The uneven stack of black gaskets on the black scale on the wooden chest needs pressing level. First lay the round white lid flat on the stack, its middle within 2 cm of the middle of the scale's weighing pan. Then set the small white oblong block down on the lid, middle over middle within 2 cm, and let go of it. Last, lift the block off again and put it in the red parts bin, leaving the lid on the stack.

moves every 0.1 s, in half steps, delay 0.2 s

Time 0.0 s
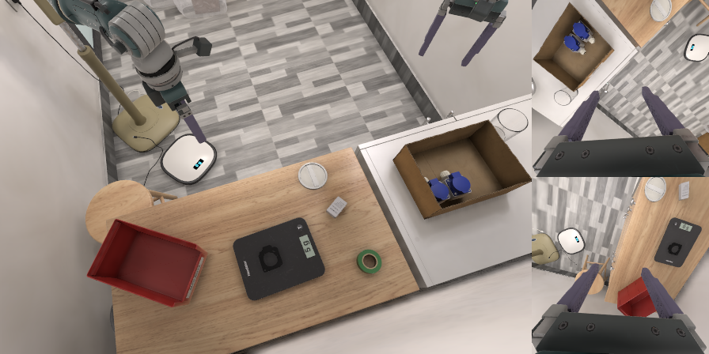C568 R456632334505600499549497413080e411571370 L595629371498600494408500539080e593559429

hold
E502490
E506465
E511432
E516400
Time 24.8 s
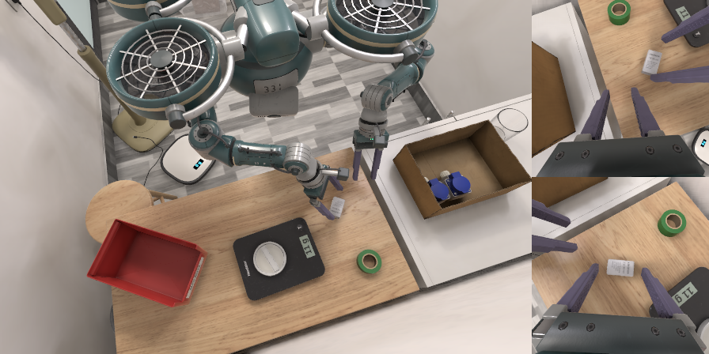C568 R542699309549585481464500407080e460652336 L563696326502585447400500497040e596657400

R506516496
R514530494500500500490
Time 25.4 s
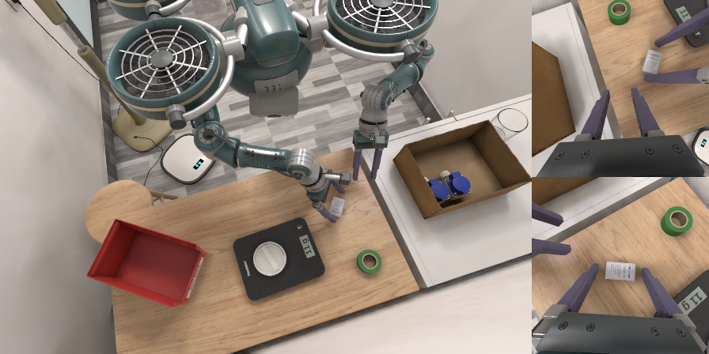C568 R544705308549585481464500407076e462655337 L563696326502585447400500497040e596657400

hold
R500500498500500500483
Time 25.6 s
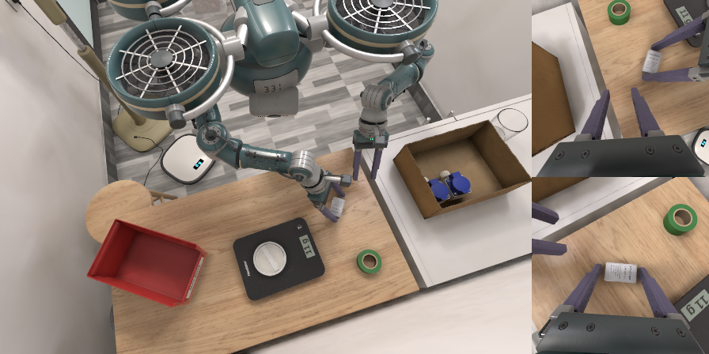C568 R545706308549585481464500407070e463656337 L563696326502585447400500497040e596657400

hold
R500500500
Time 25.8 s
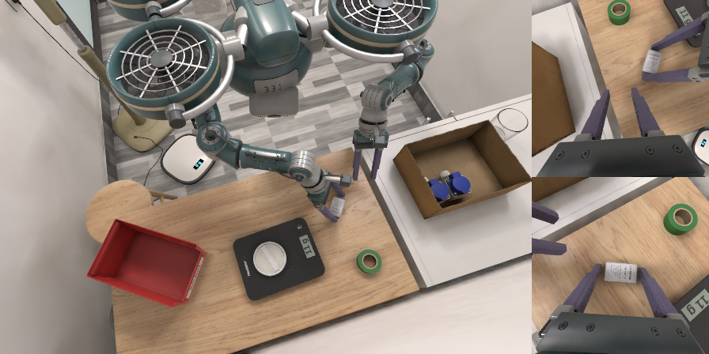C568 R545706308549585481464500407066e463656337 L563696326502585447400500497040e596657400

hold
R500498500
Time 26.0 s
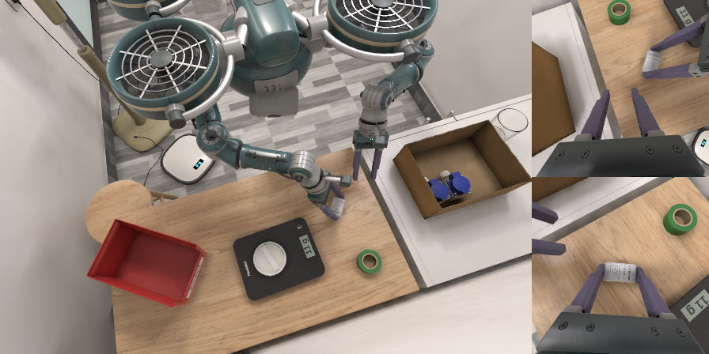C568 R545707307549585481464500407057e463656337 L563696326502585447400500497040e596657400

R500490500500500500494
R500478500
R500466500
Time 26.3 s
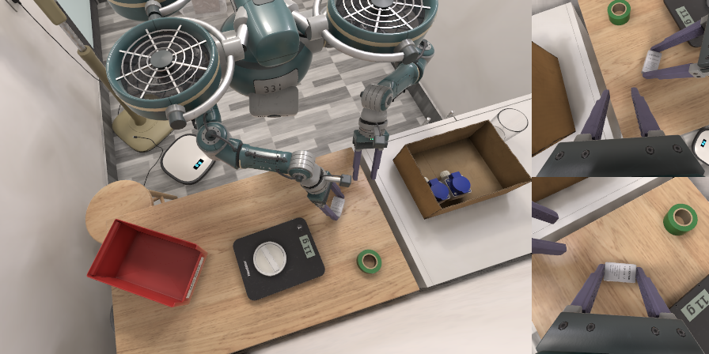C568 R545707308549585481464500407057e463656337 L563696326502585447400500497040e596657400

R500460500
R500470500
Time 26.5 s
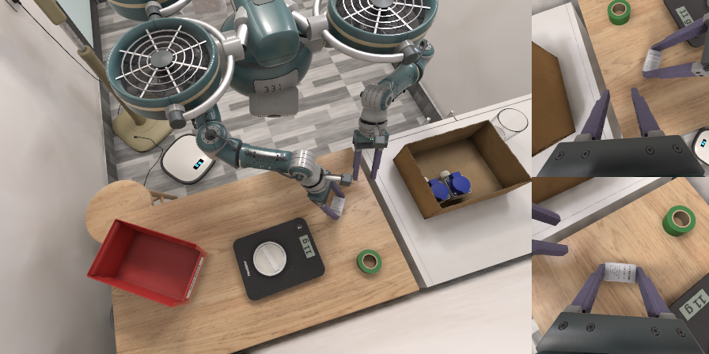C568 R545705308549585481464500407057e463655337 L563696326502585447400500497040e596657400

hold
R500496500
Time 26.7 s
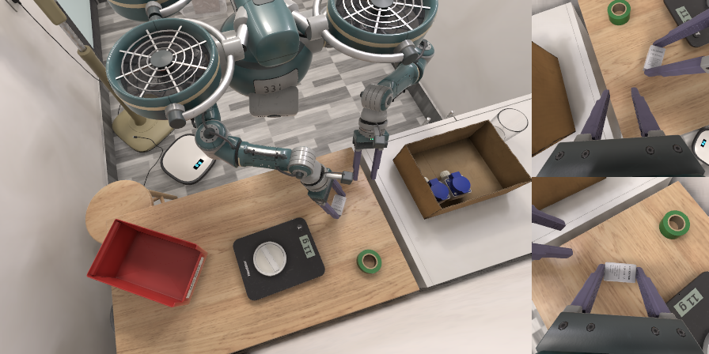C568 R545701307549585481464500407057e463653337 L563696326502585447400500497040e596657400

hold
hold
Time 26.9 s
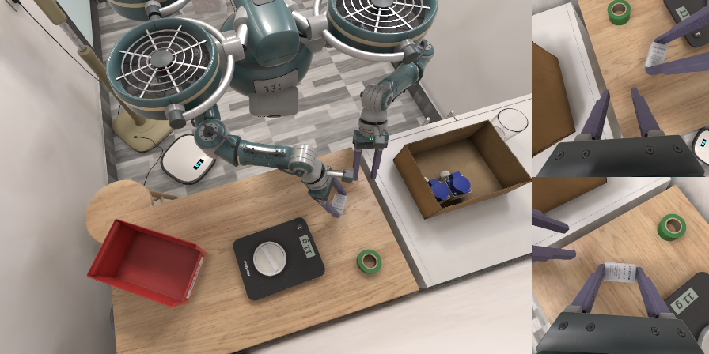C568 R545699308549585481464500407057e463652337 L563696326502585447400500497040e596657400

R482496486500510500500
R462490470500520500500
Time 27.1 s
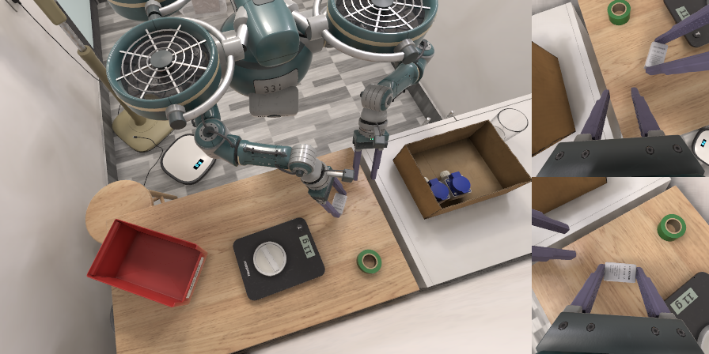C568 R545699308549585481464500407057e463652337 L563696326502585447400500497040e596657400

R436484450500530500500e456482488
R422482440500536500500
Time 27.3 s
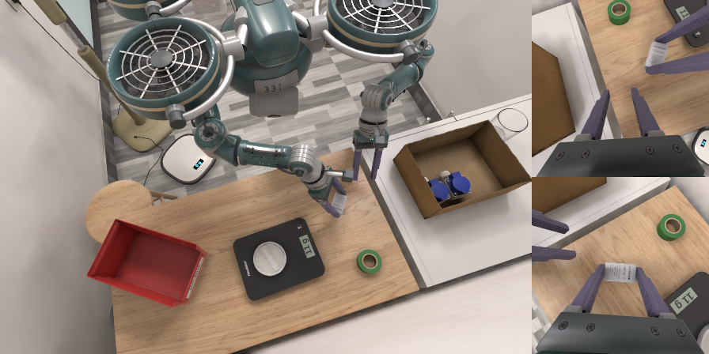C568 R544699307549585480462500407057e462652337 L563696326502585447400500497040e596657400

R416484436500540500500
R416488436500542502500
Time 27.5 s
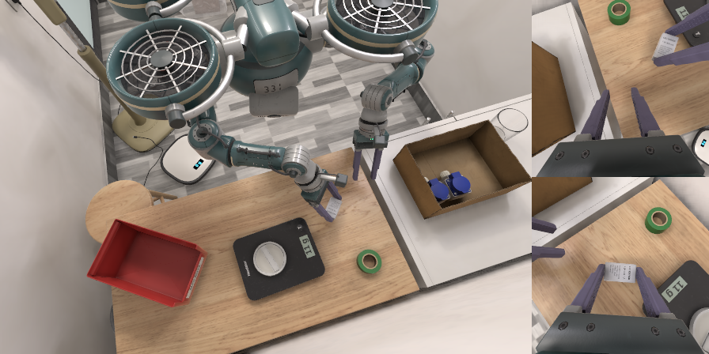C568 R538697303547585476453500412057e458651336 L563696326502585447400500497040e596657400

R416490436500542502500
R418494438500542500500
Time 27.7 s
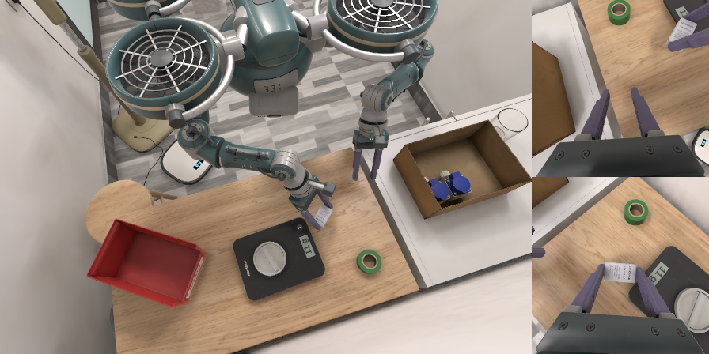C568 R530696296543585470442500418057e453649335 L563696326502585447400500497040e596657400

R418498438500542500500
R418502438500542500500
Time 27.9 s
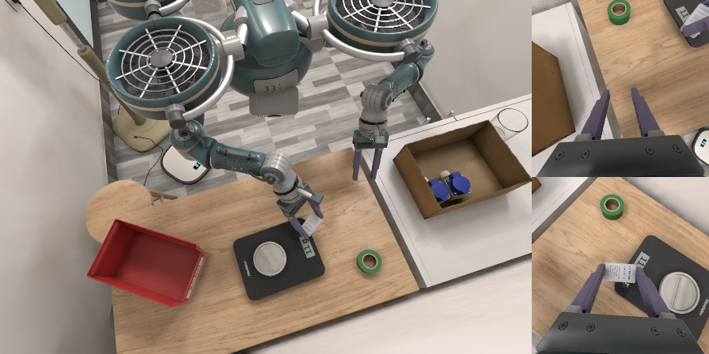C568 R522695290538585464431500428057e449649334 L563696326502585447400500497040e596657400

R416504438500540502500
R418508442500538502500
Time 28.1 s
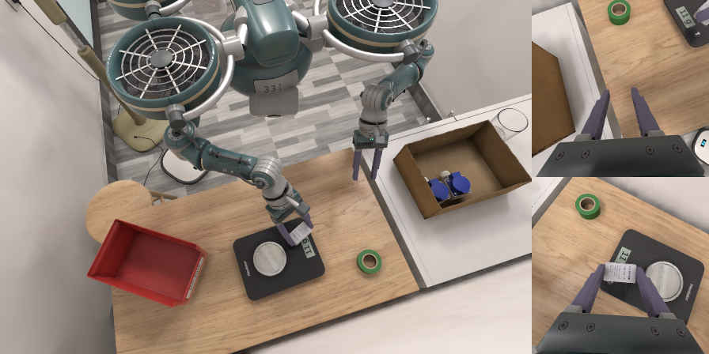C568 R514694284533585459421501438057e445649334 L563696326502585447400500497040e596657400

R434514454500532500500
R456520468498522500500
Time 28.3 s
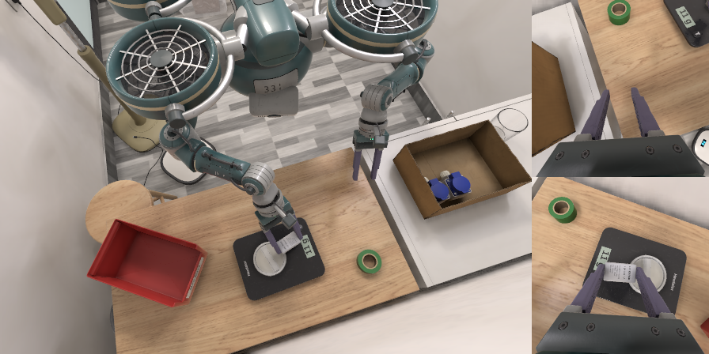C568 R506695278527585455414501450057e443649334 L563696326502585447400500497040e596657400

R476524482498512500500
R488526490500504500523
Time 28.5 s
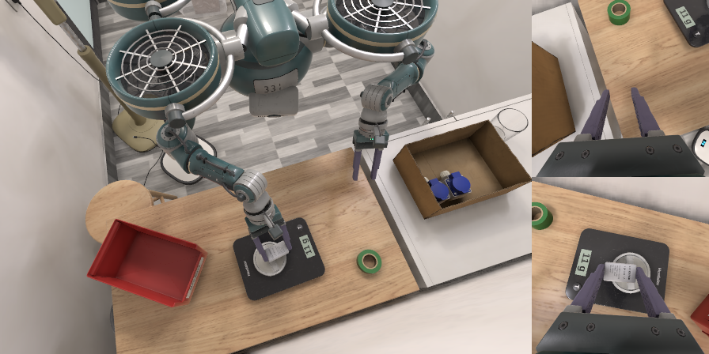C568 R498696273521586453408500460057e441649335 L563696326502585447400500497040e596657400

R494518496
hold
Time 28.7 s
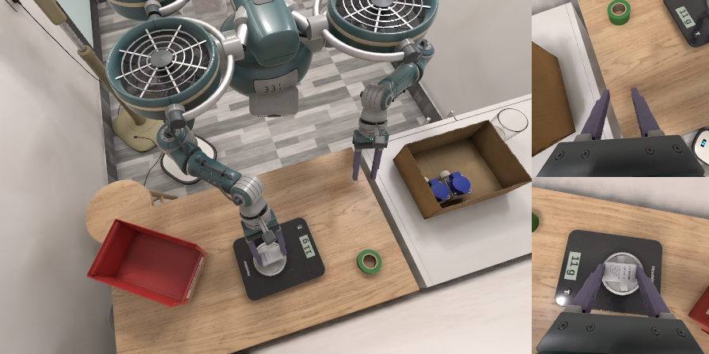C568 R496698271519585451407500464057e441650335 L563696326502585447400500497040e596657400

hold
hold
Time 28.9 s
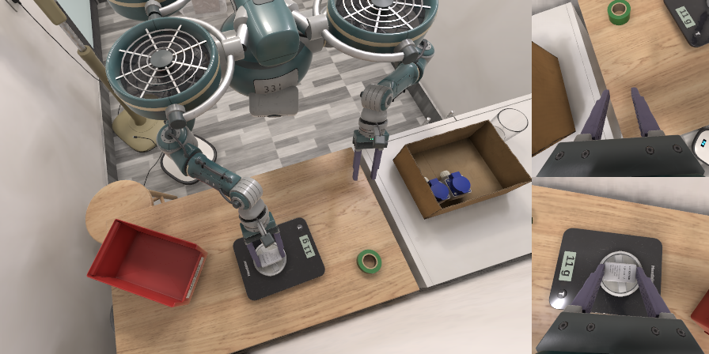C568 R495700270519585451406501465057e441651335 L563696326502585447400500497040e596657400

hold
hold
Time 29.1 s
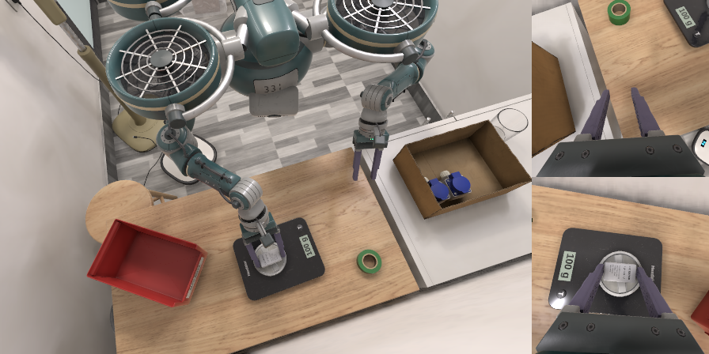C568 R495700270519585452406501465065e440651335 L563696326502585447400500497040e596657400

hold
hold
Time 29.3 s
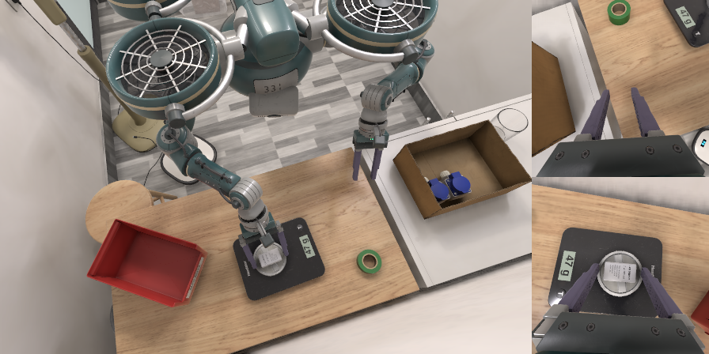C568 R495700270519585452406501465080e440651335 L563696326502585447400500497040e596657400

hold
R498484504506500504500
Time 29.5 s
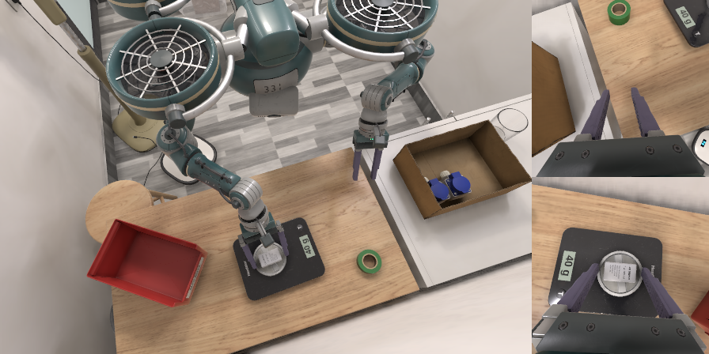C568 R495700270519585452406501465080e440651335 L563696326502585447400500497040e596657400

R496468510514500506500
R496458512518500508500
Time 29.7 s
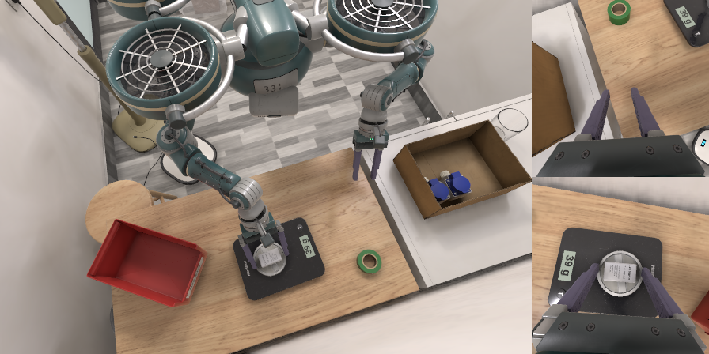C568 R495700270519585452407501465080e440651335 L563696326502585447400500497040e596657400

R496462514516500506500
R498476510510500504500
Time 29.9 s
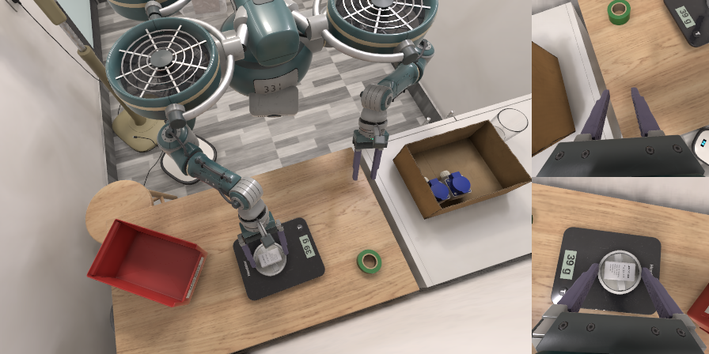C568 R494698271517588455406500465080e442649334 L563696326502585447400500497040e596657400

hold
hold
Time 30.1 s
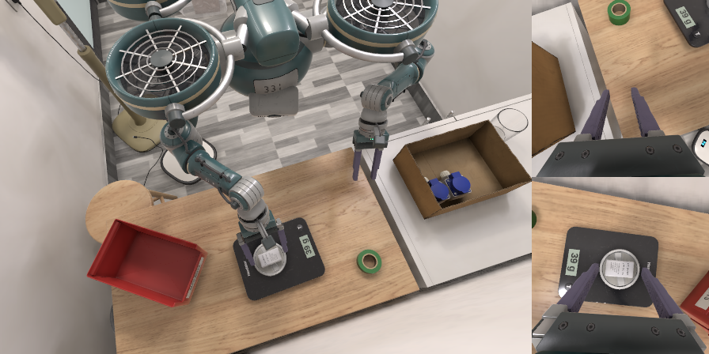C568 R494694273515590460406500465080e445647334 L563696326502585447400500497040e596657400

R500500500
hold
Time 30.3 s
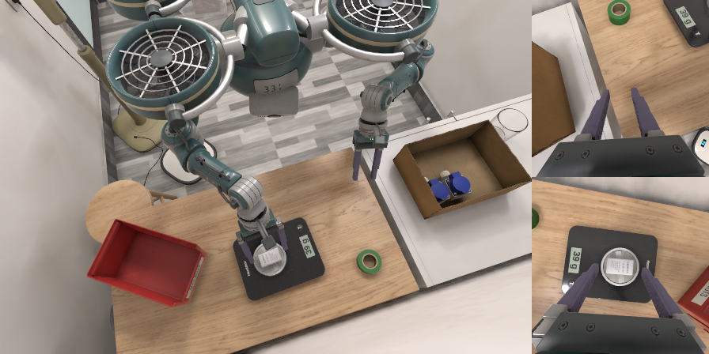C568 R494692273515591462407500464080e446646334 L563696326502585447400500497040e596657400

R500508496
R504524488
R506536484500500500490
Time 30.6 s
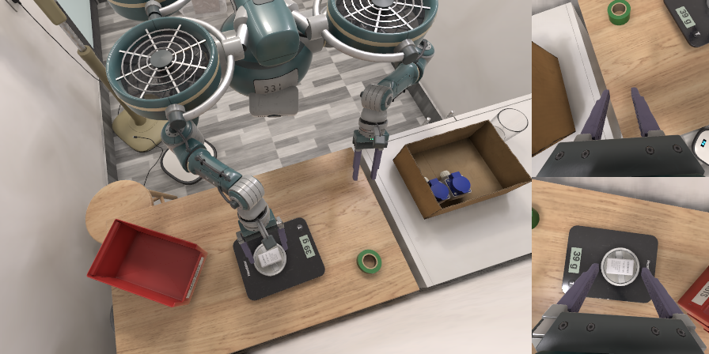C568 R494692273515591462407500465080e446646334 L563696326502585447400500497040e596657400

R506538488
R504528492500500500500
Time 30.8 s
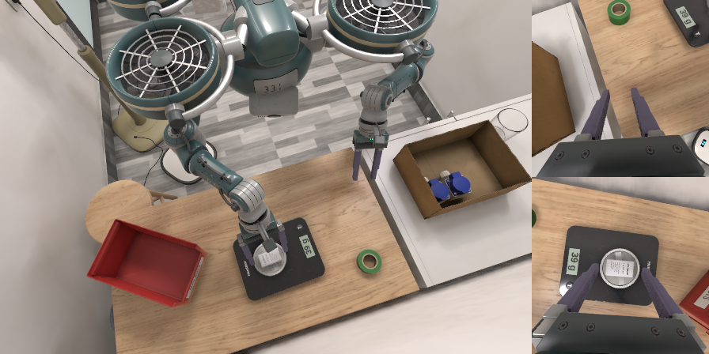C568 R494695272515591462406500465080e447646334 L563696326502585447400500497040e596657400

hold
hold
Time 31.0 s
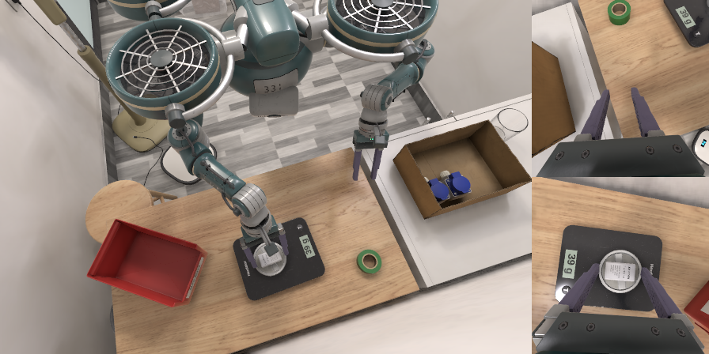C568 R495699271515591462406500465073e449648334 L563696326502585447400500497040e596657400

R500500500
R500500500500500500483
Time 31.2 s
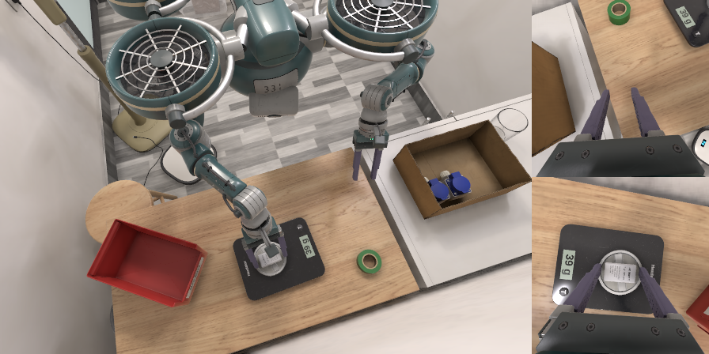C568 R495700270514591462406500465070e449649334 L563696326502585447400500497040e596657400

hold
hold
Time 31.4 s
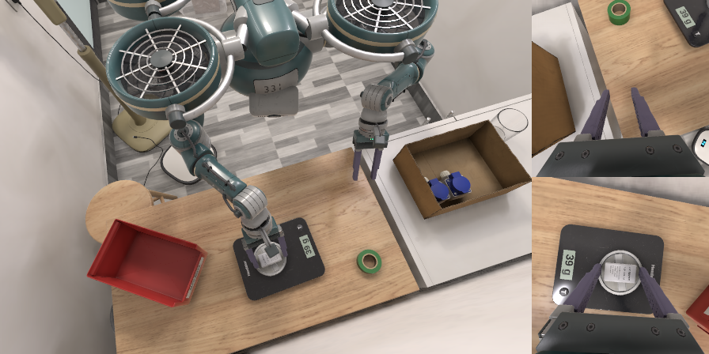C568 R495700270515591462406500465066e449649334 L563696326502585447400500497040e596657400

hold
R500494500
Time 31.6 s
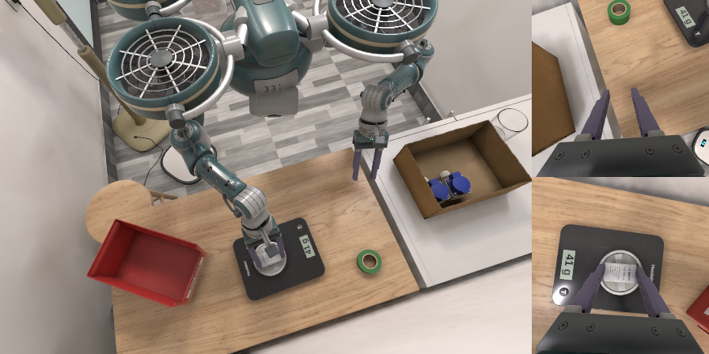C568 R495700270514591462406500465057e449649334 L563696326502585447400500497040e596657400

R500486500500500500494
R500472500
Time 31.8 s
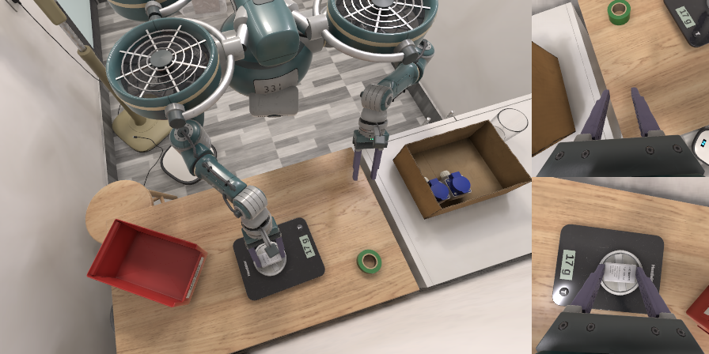C568 R495700270514591462406500465057e449649334 L563696326502585447400500497040e596657400

R500460500
R500462500
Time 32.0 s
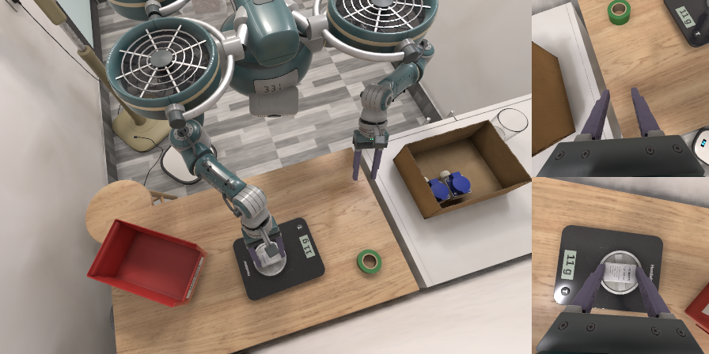C568 R495698270515591462406500465057e449649334 L563696326502585447400500497040e596657400

R500478500
hold
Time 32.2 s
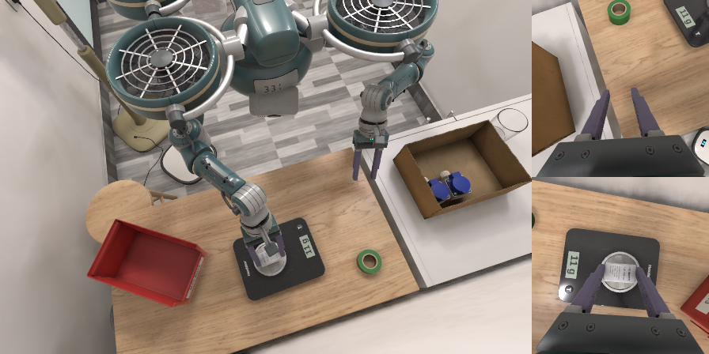C568 R495694270515591462407500464057e450647334 L563696326502585447400500497040e596657400

hold
hold
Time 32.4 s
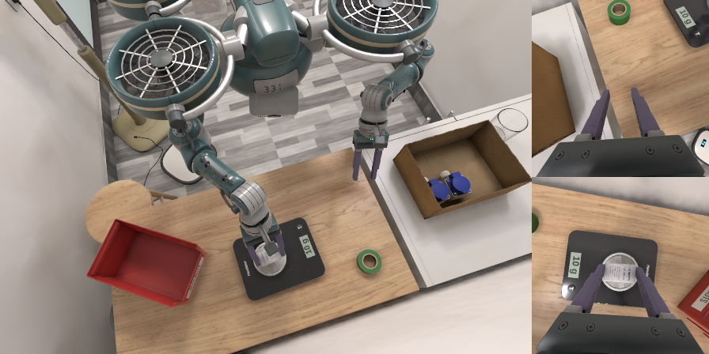C568 R495692270514591462406500465057e450646335 L563696326502585447400500497040e596657400

R476494488498508500500e488492500
R448486478496518500500e470486502
R416476464494530498500
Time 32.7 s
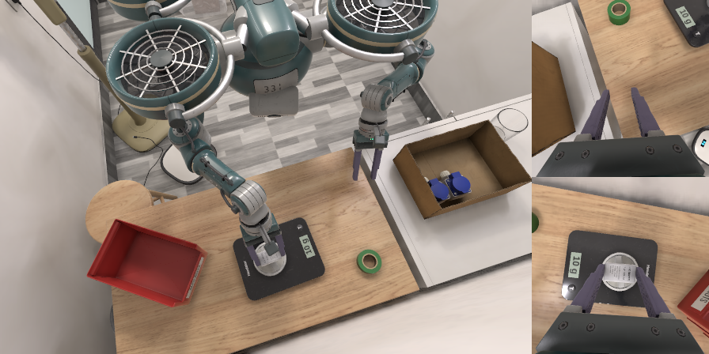C568 R495692270515591462406500465057e450645335 L563696326502585447400500497040e596657400

R400470458492536498500
R390468454490540500500e464500502
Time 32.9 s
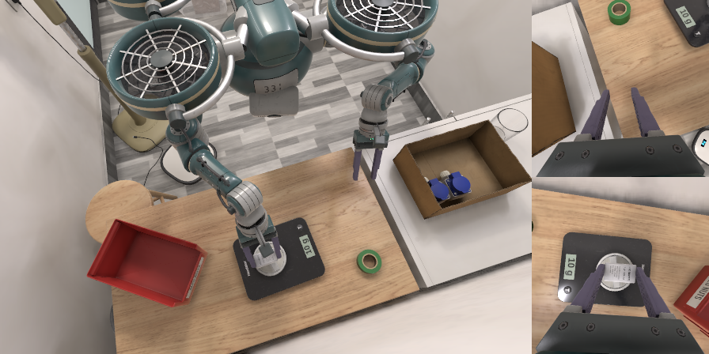C568 R491691268513591460405500470057e448644335 L563696326502585447400500497040e596657400

R388470456490540500500e470510502
R386478462492538500500e472510502
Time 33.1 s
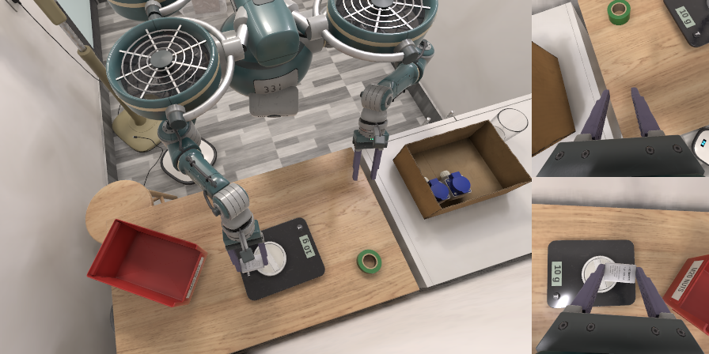C568 R481688264509590457402500481057e444643335 L563696326502585447400500497040e596657400

R386484470494536500500e474506502
R386490482498530500500
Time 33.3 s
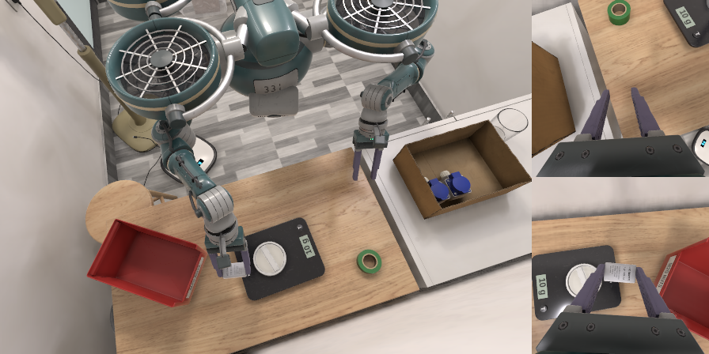C568 R470685260503588453400500494057e441644335 L563696326502585447400500497040e596657400

R388500492502524500500
R388506500504520500500
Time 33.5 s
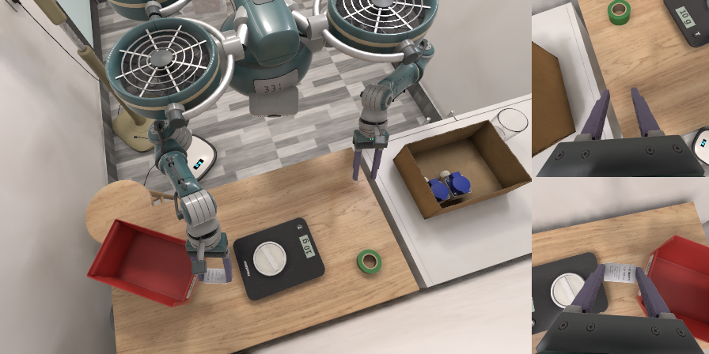C568 R459684257497587451400500507057e438644335 L563696326502585447400500497040e596657400

R390510504504518500500
R394516506506518500500
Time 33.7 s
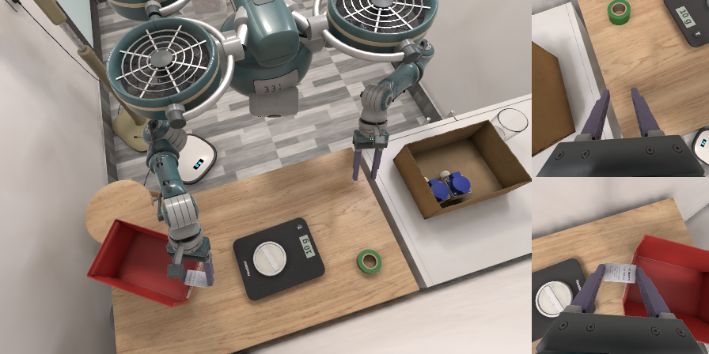C568 R448683256493588452401501515057e434644336 L563696326502585447400500497040e596657400

R402522506506518500500
R420530504504512500500
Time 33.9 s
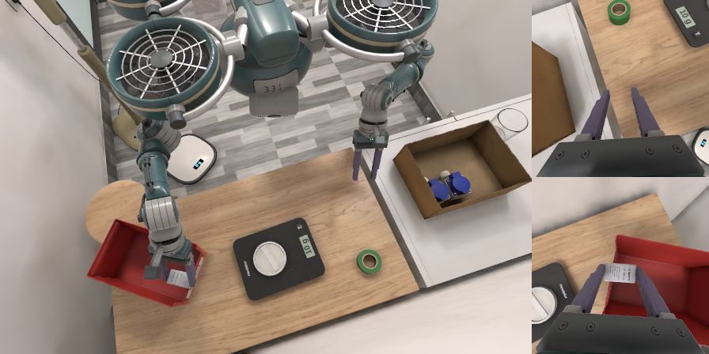C568 R437684256491588454402501521057e430645337 L563696326502585447400500497040e596657400

R442536504502506500500
R460544502
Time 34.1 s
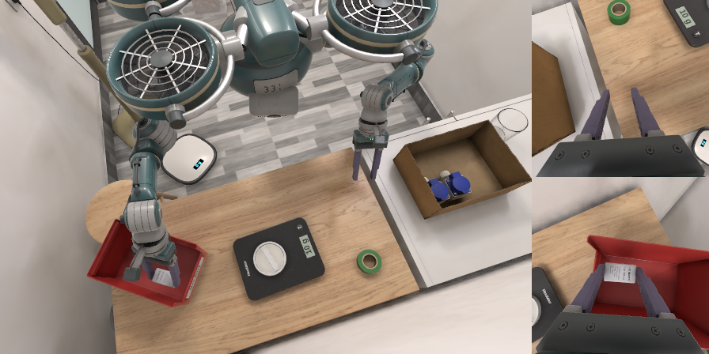C568 R427686257488589457404500527057e429645337 L563696326502585447400500497040e596657400

R468550502
R474554500502500500500
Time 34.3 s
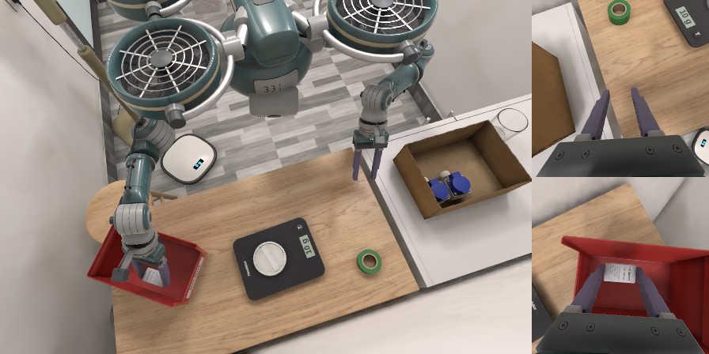C568 R421690258487590458404500529057e427646338 L563696326502585447400500497040e596657400

R476552502
R480548502
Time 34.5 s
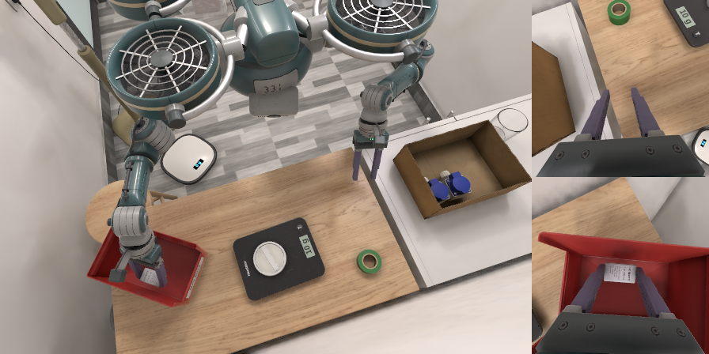C568 R418695258487590458405500530057e426648338 L563696326502585447400500497040e596657400

R480542502500500500514
R488526500
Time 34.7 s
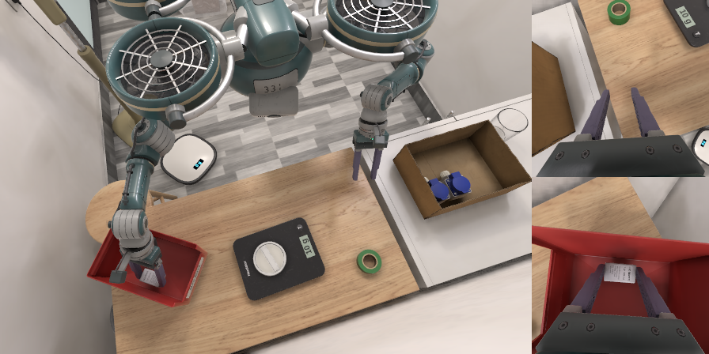C568 R415700258487590459405500530057e426650338 L563696326502585447400500497040e596657400

hold
R500502500
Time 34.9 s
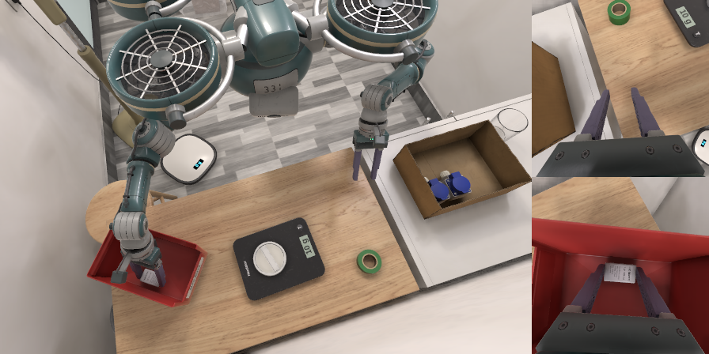C568 R413704258487590459405500530057e425652338 L563696326502585447400500497040e596657400

hold
hold
